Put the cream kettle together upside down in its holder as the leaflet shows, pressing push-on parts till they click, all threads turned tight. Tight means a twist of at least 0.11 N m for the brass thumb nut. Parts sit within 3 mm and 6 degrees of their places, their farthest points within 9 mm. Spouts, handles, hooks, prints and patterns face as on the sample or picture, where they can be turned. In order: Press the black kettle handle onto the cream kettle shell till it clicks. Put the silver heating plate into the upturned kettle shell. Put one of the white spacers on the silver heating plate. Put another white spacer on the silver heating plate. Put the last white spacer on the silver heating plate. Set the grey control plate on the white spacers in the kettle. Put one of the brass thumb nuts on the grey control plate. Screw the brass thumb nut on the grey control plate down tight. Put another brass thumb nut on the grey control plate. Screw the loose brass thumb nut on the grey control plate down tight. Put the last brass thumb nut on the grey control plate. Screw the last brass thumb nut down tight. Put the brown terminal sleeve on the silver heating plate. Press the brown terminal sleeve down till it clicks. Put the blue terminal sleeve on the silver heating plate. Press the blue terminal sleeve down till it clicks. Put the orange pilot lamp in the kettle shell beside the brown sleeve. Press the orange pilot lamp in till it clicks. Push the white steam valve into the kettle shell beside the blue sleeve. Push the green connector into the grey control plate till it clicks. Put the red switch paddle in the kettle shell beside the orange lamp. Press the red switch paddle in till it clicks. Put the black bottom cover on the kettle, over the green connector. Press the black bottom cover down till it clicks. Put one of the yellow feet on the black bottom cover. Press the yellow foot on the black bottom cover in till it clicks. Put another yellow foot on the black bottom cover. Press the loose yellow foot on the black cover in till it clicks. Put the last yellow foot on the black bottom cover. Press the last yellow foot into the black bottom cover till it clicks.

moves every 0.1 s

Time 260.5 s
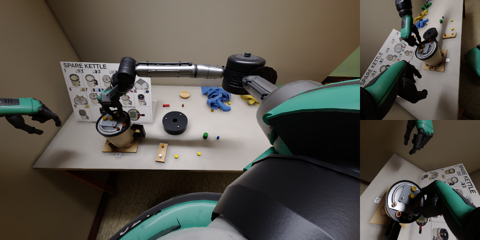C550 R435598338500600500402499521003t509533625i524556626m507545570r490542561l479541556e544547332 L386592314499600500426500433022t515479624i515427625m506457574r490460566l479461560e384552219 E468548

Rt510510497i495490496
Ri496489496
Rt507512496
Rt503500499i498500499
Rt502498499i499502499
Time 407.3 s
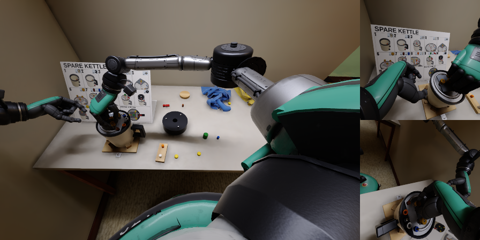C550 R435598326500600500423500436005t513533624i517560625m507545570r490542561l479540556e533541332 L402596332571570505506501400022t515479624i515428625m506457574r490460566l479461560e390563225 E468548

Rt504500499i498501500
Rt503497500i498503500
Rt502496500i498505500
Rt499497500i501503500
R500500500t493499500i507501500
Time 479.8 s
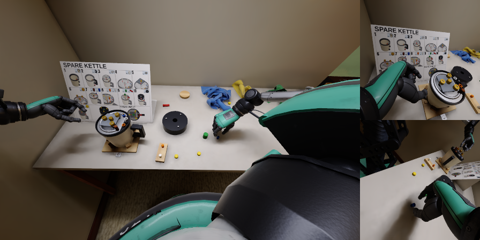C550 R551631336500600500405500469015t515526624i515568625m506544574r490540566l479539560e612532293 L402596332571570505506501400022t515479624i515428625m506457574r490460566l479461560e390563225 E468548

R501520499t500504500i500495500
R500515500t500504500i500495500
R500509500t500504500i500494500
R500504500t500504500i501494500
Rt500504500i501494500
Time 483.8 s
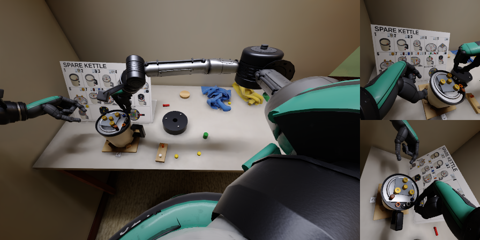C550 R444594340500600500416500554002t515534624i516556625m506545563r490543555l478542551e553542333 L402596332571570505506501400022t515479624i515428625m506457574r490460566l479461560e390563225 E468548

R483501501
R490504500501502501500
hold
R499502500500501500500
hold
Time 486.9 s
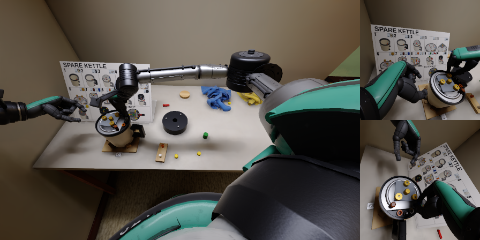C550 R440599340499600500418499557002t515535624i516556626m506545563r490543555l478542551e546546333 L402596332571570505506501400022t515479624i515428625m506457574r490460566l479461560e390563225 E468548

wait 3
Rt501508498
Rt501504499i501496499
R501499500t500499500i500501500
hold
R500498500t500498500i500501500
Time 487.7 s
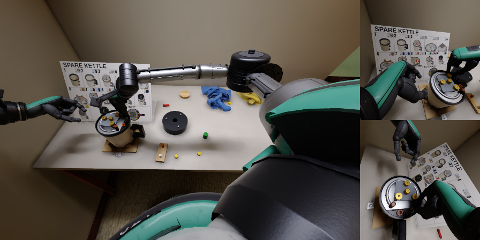C550 R440599340499600500418500557004t515533624i516558626m506545563r490543555l478542551e547545333 L402596332571570505506501400022t515479624i515428625m506457574r490460566l479461560e390563225 E468548

R500493500t500498500i500501500
R500487500t500497500i499503500
R501487500t500497500i499504500
R502491500i499505500m500498503r500498504l500499503
R502496500t501500500m500499503
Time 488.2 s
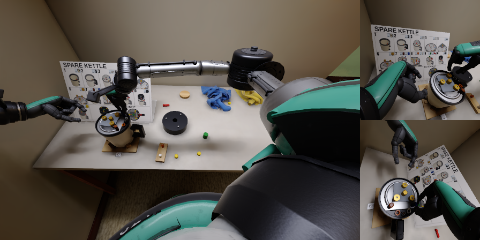C550 R441594340499600500418499557009t514530624i515563626m506544564r490542558l478541552e547544333 L402596332571570505506501400022t515479624i515428625m506457574r490460566l479461560e390563225 E468548

Rm500499507r500498507l501498506
Rr500500504
Rm500500503r500500504l500500503
Rt500502500i501495499m500500505r500499504l500500503
Rt500504500i501493499
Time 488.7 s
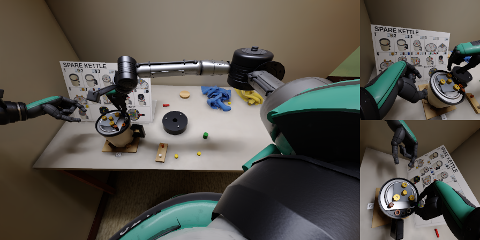C550 R441594340499600500418500557007t515531624i516562625m506543572r490540565l478539558e547544333 L402596332571570505506501400022t515479624i515428625m506457574r490460566l479461560e390563225 E468548

Ri501494500
R499501500t500504500i500496500
R499503500t499503500i500496500
R500506500t500503500i501495500
R501508500t500504500i501495500
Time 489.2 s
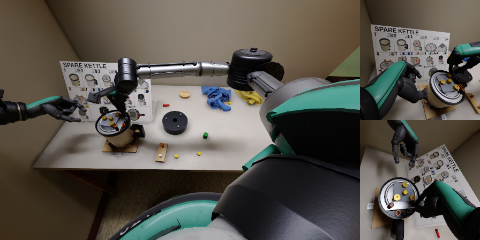C550 R441596340499600500418499557000t515537624i516555626m506543574r490540566l478539559e547544333 L402596332571570505506501400022t515479624i515428625m506457574r490460566l479461560e390563225 E468548

R501509500t500504500i500495500
R501511499t500499500i500499500
R501515499t501503499i501495498m500500499r500500499l501500499
R502518499i501496498m500500497r500500497l501500498
Rl501500497
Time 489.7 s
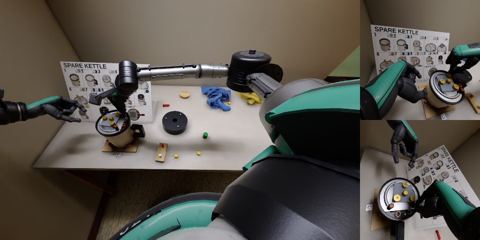C550 R440597341498600501418497557000t514535625i517551625m506544572r490540564l479539558e546546333 L402596332571570505506501400022t515479624i515428625m506457574r490460566l479461560e390563226 E468548

Rm500500497r500500497
R503511499
R503505498m500500498r500501498l500501498
R502500499
R502495499m500500498
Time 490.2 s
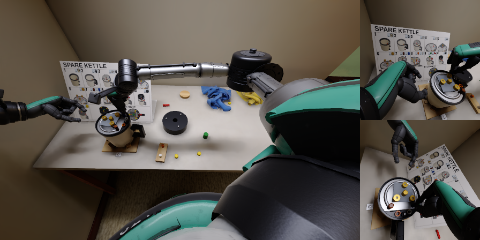C550 R440596340499600500418499557000t515537624i517550625m506544569r490541561l479540555e547545333 L402596332571570505506501400022t515479624i515428625m506457574r490460566l479461560e390563225 E468548

R502490499r500501499
R502486499t500507499i500497499
R500490499
hold
R500500500i500499500m500500501r500500501l500500501
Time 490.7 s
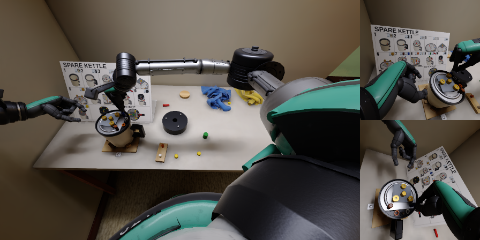C550 R441592340499600500418499557000t515538625i517549625m506544568r490541561l479540555e547544333 L402596332571570505506501400022t515479624i515428625m506457574r490460566l479461560e390563225 E468548

Rt501505499i500501500m500500503r500499502l500499502
Rt500506499i500499500m500500504r500499503l500499503
R501498499t501506498i501495498m500500502r500500502l500500501
R506494497500499500500t501500499i500501500m500500501l500500501e505493501
R512490494500497500500t501489500i499512501m500500502r500500502l500500502
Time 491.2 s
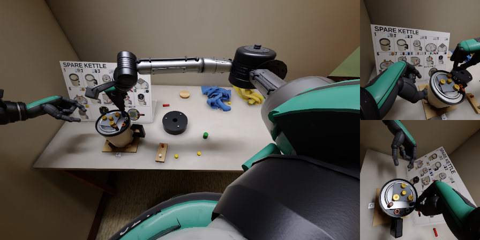C550 R442591340500600500417499556000t515540624i517553626m506543571r490541564l478540557e548542333 L402596332571570505506501400022t515479624i515428625m506457574r490460566l479461560e390563225 E468548

R522490489500496500500t500482500i498520500m500500503
R532493484500494500500t500483500
R541498480500493500500r500500501
R545503478499492500500
R544514478499492499500
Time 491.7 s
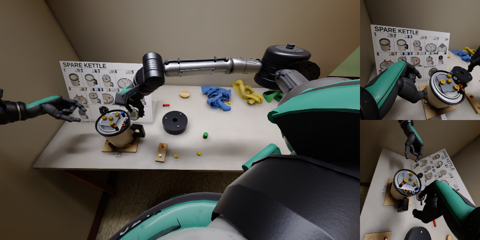C550 R461589331499600500411499546021t515522624i515572626m506543574r490540566l478539559e566541331 L402596332571570505506501400022t515479624i515428625m506457574r490460566l479461560e390563225 E468548

R540526480499492499500i500501500
R533538483500494499500
R527543486500495500500
R523544488499496500500e519507488
R520540490499496500500e515505490
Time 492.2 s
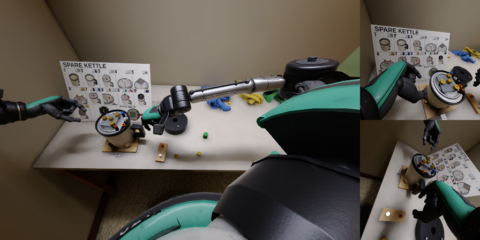C550 R476610323499600500407500537022t515521624i515572626m506543574r490540566l478539559e582545323 L402596332571570505506501400022t515479624i515428625m506457574r490460566l479461560e390563225 E468548

R517533492500497500500
R515528493500497499500
R511521494
R508516496500499500500
R504508498
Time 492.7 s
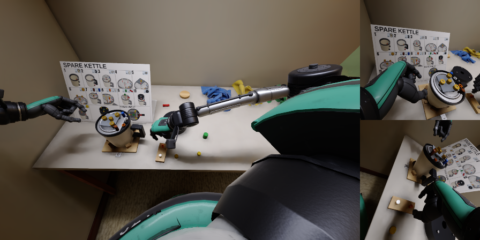C550 R482622320500600500406500534022t515521624i515572626m506543574r490540566l478539559e586547320 L402596332571570505506501400022t515479624i515428625m506457574r490460566l479461560e390563225 E468548

hold
hold
hold
R500510500t500505500i500494500
R501520501
R501524500500499500500i500494500
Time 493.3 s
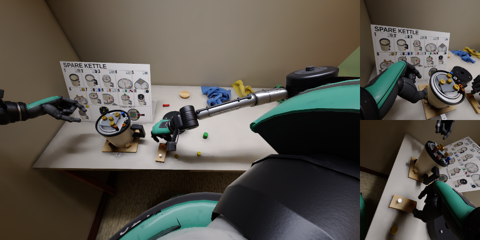C550 R482626320500600500406500534017t515524624i515568626m506543574r490540566l478539559e586549320 L402596332571570505506501400022t515479624i515428625m506457574r490460566l479461560e390563225 E468548

R500520500t500504500i500494500
R500515499i501494500
R500509500t500503500i501494500
Rt500504500i501494500
Rt500504500i500494500
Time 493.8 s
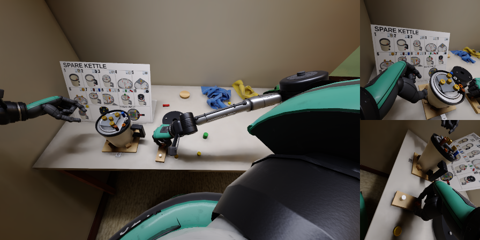C550 R482633320500600500406500533008t515529624i516560626m506543574r490540566l478539559e584552320 L402596332571570505506501400022t515479624i515428625m506457574r490460566l479461560e390563225 E468548

Rt500504500i501494500
Rt500504500i501493499
Rt499500500i500497499
Rt500504499i500494498m500500499
Rt501509497i502490496m500500497r500500497l501500498
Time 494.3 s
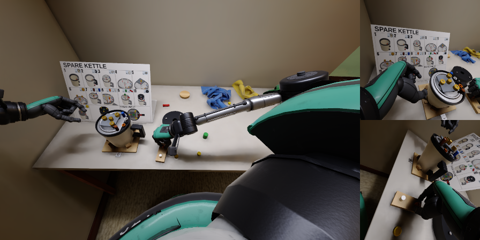C550 R482632320500600500406500533004t515531625i516555626m506543574r490540566l478539559e584552320 L402596332571570505506501400022t515479624i515428625m506457574r490460566l479461560e390563225 E468548

Rt501511497i502490496
R500500500t501511497i502489496m500500497l501501497
Rm500500497r500500497
Ri501490497m500500497l500500498
Rm500500497r499500497l500500498
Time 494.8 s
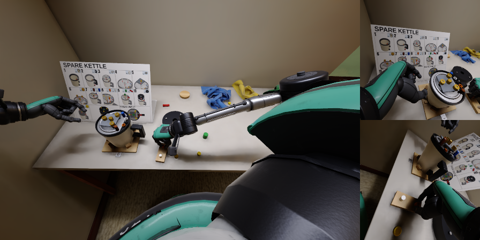C550 R482633320500600500406500533002t515532624i516555626m507544569r491541561l479540556e584552320 L402596332571570505506501400022t515479624i515428625m506457574r490460566l479461560e390563225 E468548

R500497500
R500491500m500500497r500500497l500501498
R498483501
R494476501500499500500m500500497r500501497l500501498
R489469502e495489506
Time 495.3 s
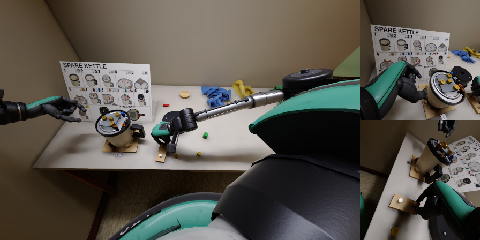C550 R481627321500600500405500533002t515532624i516555626m507544565r490541558l478541553e585550320 L402596332571570505506501400022t515479624i515428625m506457574r490460566l479461560e390563225 E468548

R484462503500498500500e491487509
R480458504500498500500t502511497m500501498r500501499l500500499
R478457504500498500500
R476456504500498500500
R475457505500498500500
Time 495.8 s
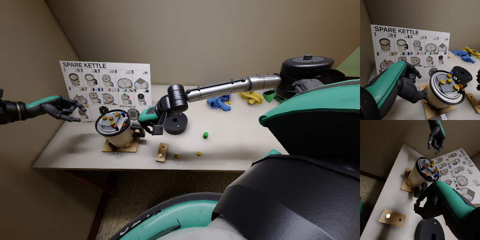C550 R471605322500600500404500530003t515532624i516555626m507545563r490542556l478541551e579544325 L402596332571570505506501400022t515479624i515428625m506457574r490460566l479461560e390563225 E468548

R470463505500497500500
R464472506500496500500
R461483507500496500500
R462494508500497500500e462499510
R467502506500498500500e467500507
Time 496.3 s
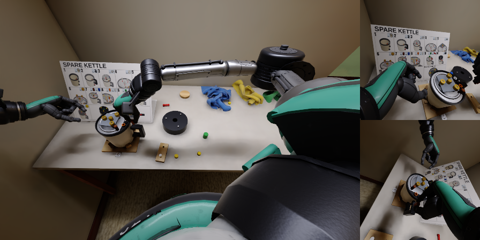C550 R453593325500600500403500524003t515532624i516555626m507545563r490542556l478541551e562542332 L402596332571570505506501400022t515479624i515428625m506457574r490460566l479461560e390563225 E468548

R474505504501498501500
R481506503501498501500
R488506503
R493504502
hold
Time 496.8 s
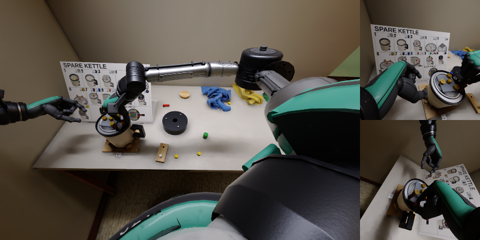C550 R444596327500600500402500521003t515532624i516555626m507545563r490542556l478541551e552543333 L402596332571570505506501400022t515479624i515428625m506457574r490460566l479461560e390563225 E468548

hold
hold
R499500500
R498501500
R498503500
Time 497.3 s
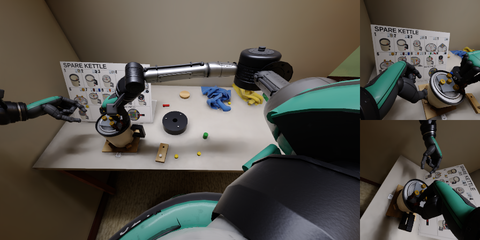C550 R443597327500600501402499521003t515532624i516555626m507545563r490542556l478541551e552544333 L402596332571570505506501400022t515479624i515428625m506457574r490460566l479461560e390563225 E468548

R499504500
R500505500
R500505500
R501506500
R501506500
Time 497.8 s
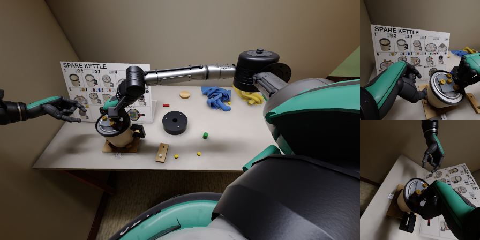C550 R443599327500600500402500521003t515532624i516555626m507545563r490542556l478541551e552545333 L402596332571570505506501400022t515479624i515428625m506457574r490460566l479461560e390563225 E468548

R500504500
R500502500
R500500500
hold
hold
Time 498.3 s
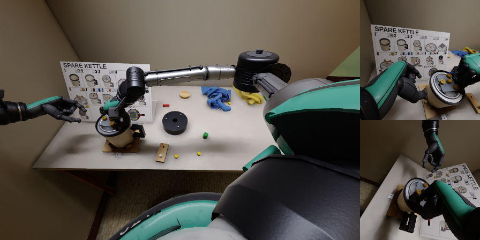C550 R443600327500600501402499521003t515532624i516555626m507545563r490542556l478541551e552545333 L402596332571570505506501400022t515479624i515428625m506457574r490460566l479461560e390563225 E468548

hold
hold
hold
R500500499t501507498i501493498r500501500
R500499499t500502499i500498499
Rt500499500i500501500r500499500
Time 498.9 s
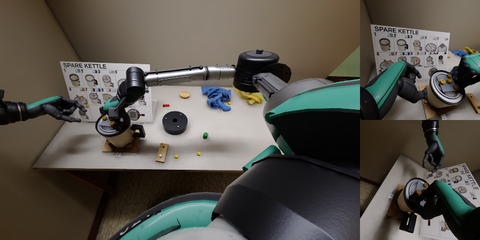C550 R443600327500600501402500521003t515532624i516555626m507545563r490543556l478541551e552545333 L402596332571570505506501400022t515479624i515428625m506457574r490460566l479461560e390563225 E468548

R500497500t500499500i500501500r500499500
R500492500t500498500i500502500
R500487500t500498500i499502500
R502488500t500495500i499507499m500500502r500500502l500500501
R504491500t500497500i499507499m500499505r500500504l500499503
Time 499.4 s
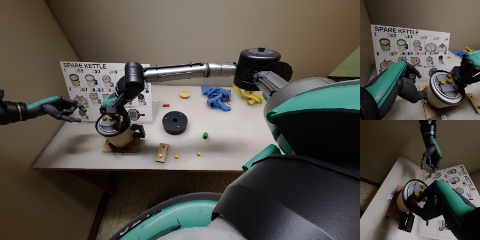C550 R443596327500600501402499521008t515528624i516559626m507545563r490542557l478541551e552544333 L402596332571570505506501400022t515479624i515428625m506457574r490460566l479461560e390563225 E468548

R503495500499500500500t500499500m500499504r500499503
Rt500503500m500499507r500499506l501498505
Rm500500504l501499504
Rm499501504r500500504l500500503
Rm499500502l500500502
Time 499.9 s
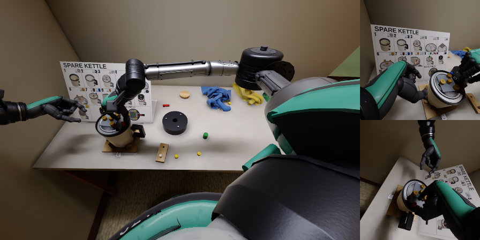C550 R444594327500600500402500521010t515529624i515564625m507544571r490540564l478539557e553543333 L402596332571570505506501400022t515479624i515428625m506457574r490460566l479461560e390563225 E468548

Rm500500502r500500502
Rt500505500i501496500m500500503l501499502
R501500500500500499500
Ri500496500
R500502500t500504500i500496500
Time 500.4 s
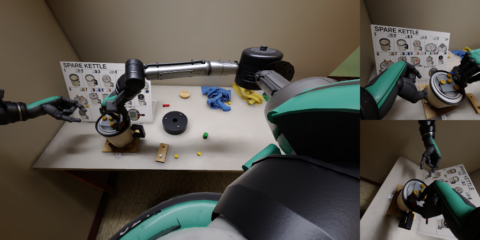C550 R444595327500600500402501521003t515534624i516560625m506544574r490540566l479539560e553543333 L402596332571570505506501400022t515479624i515428625m506457574r490460566l479461560e390563225 E468548

R500505499t500504500i500496500
R500507499t500504500i501496500
R500508500t500504500i501496500
R500509500t500504500i501496500
R501511500t500502499i500499499
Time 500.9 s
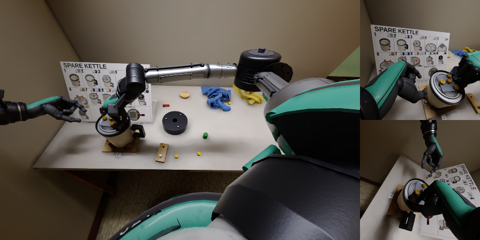C550 R444597327500600500402500521000t515538625i517556626m506544574r490540566l479539560e552544333 L402596332571570505506501400022t515479624i515428625m506457574r490460566l479461560e390563225 E468548

R502515500t500504498i500497498m500500498r500500498l500501498
R502516500500500499500m500500497r500500497
Rm500500497l500500497
R501511500m500500497r499500497l500500498
R502505501
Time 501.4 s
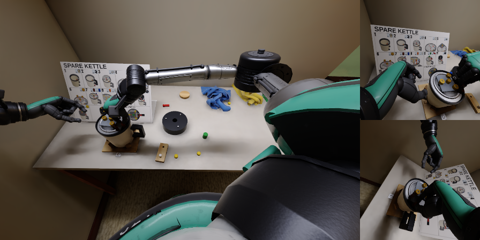C550 R443598328499600501402499521000t514538624i516556624m506544571r490540562l479539556e552545333 L402596332571570505506501400022t515479624i515428625m506457574r490460566l479461560e390563226 E468548

R501499501m500500497r500501498l500501498
R501494500r500501499
R501489500
R501485500
R501488500i500499500
